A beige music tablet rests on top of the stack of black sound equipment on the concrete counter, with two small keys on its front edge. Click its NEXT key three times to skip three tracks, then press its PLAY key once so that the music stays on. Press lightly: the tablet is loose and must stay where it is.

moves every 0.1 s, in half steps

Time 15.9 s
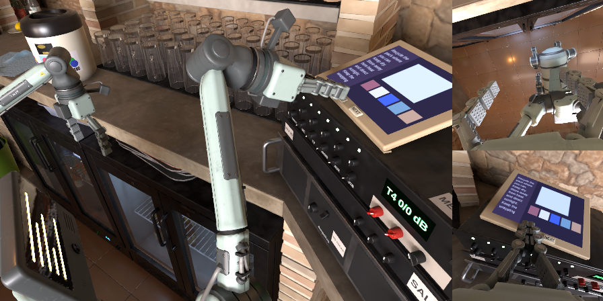C538 R541563373586540532537495407000e492602297 L398622421500600500581500442116e325601399

R456456472500502500540
R435454457500500500540
R429464446500500500540
R429474446500500500540
R433482447500500500540e486494478
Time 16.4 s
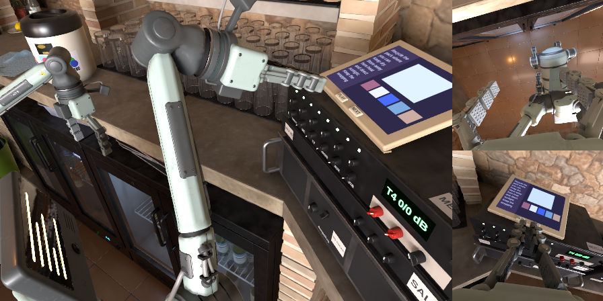C538 R525553362586541531536495407015e484597294 L397622421500600500581500442116e326601399

R440488450500500500540e496500489
R454494462500500500540e499500496
R471496477500500502540
R486498490500500502540
R496498499500500500540
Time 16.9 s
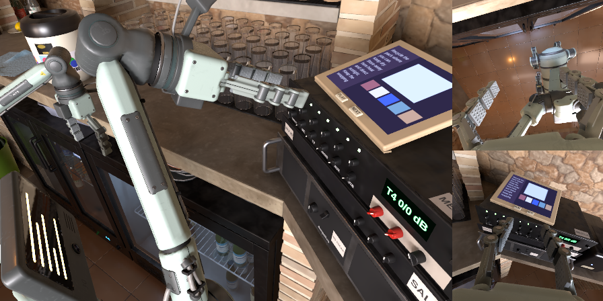C538 R514551353586541532537495407059e483597292 L397622421500600500581500442116e326601399

R500500500500500500540
R502500500500502500536
hold
hold
hold
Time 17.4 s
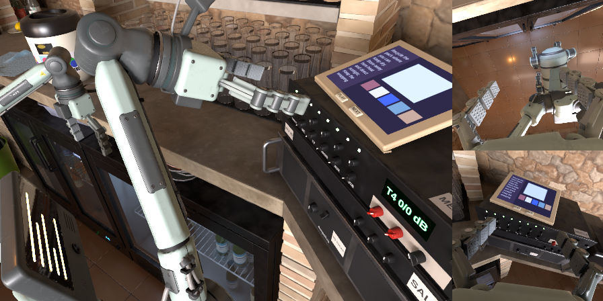C538 R513551353586541531536495407115e482597292 L397622421500600500581500442116e326601399

hold
hold
hold
hold
hold
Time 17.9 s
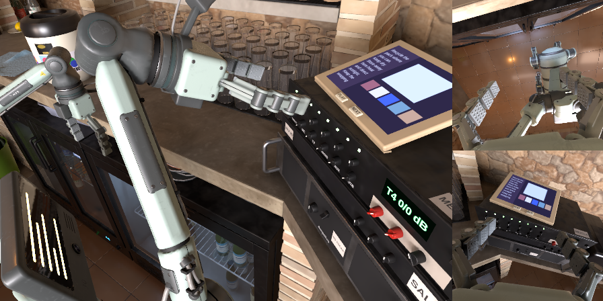C538 R513551353586541531536495407115e482597292 L397622421500600500581500442116e326601399

hold
hold
hold
hold
hold
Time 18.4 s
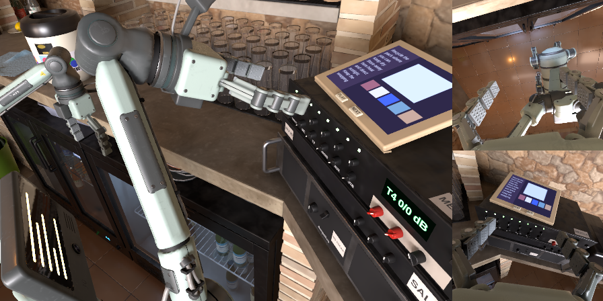C538 R513551353586541531536495407115e482597292 L397622421500600500581500442116e326601399

done
